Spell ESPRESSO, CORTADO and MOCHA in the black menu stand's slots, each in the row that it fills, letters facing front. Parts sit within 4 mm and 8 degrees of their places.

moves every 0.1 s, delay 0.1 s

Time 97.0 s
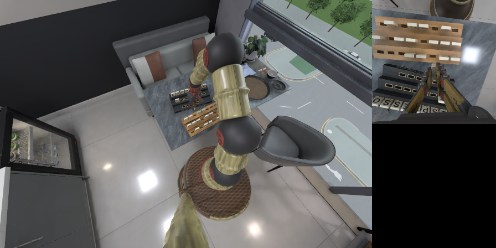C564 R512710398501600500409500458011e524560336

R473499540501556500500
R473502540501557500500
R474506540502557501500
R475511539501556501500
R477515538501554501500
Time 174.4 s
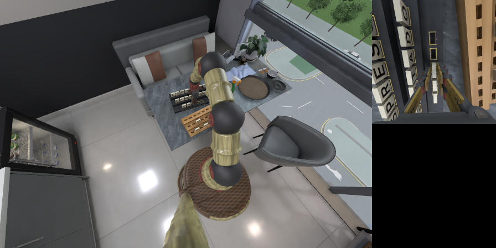C564 R517733425501600500534500406019e526585356

R521468492500499500500
R535475487500497500500
R546483484500496500500
R552492482499495500500
R554496481499495500500
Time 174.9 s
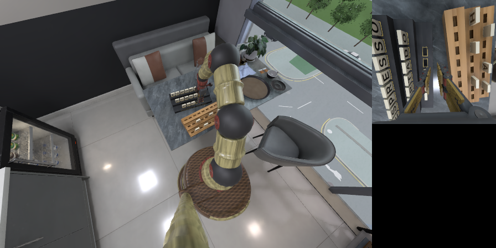C564 R535723419500600501539501408019e537574351

R554499480499496500500
R554498480500496500500
R554499480500495500500
R553500480500495499500
R548502482500496499500
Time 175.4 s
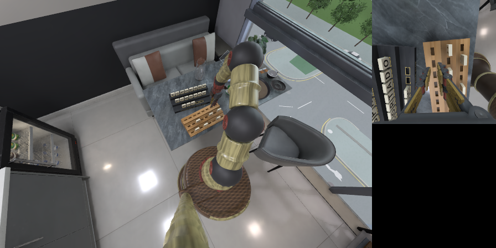C564 R563723409499600501546501411019e553571346

R540503485499497499500
R526503490499498499500
R513502494
R504501497
hold
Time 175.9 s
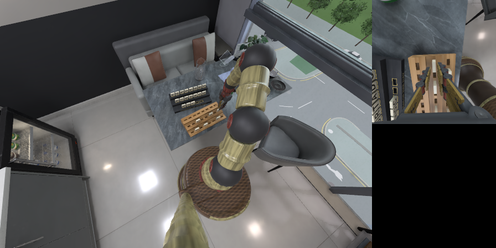C564 R575726405500600500549500413019e560571345

hold
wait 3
R498498499
hold
hold
hold
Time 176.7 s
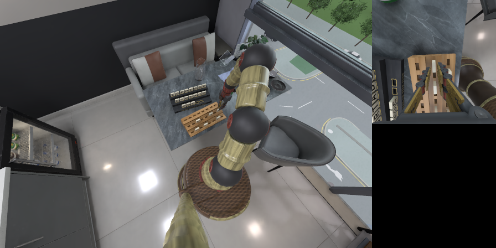C564 R575726405500600500549500413019e560572345

R500508498
R499517498
R499523498
R499521499501499500490
R500516499
